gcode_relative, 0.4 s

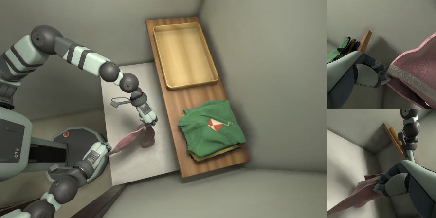R 452 -50 305, 15 22 -96, 57 77 27, 0, tips 12 30 105, 15 42 105, 2 40 106, -11 38 102. L 638 30 303, 13 -20 -97, -53 81 -24, 0, tips 15 -31 105, 23 -41 105, 3 -39 105, -10 -38 102. Base. Camera 617 -123 965, 13 31 -94, 99 -11 10

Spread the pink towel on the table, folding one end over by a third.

T1 G91 G1 X-4.6 Y14.6 Z-0.4 A-1.8 B-0.9 C2.2 S0.0
T2 G91 G1 X-0.7 Y12.4 Z0.1 A1.9 B-1.7 C-1.7 S0.0
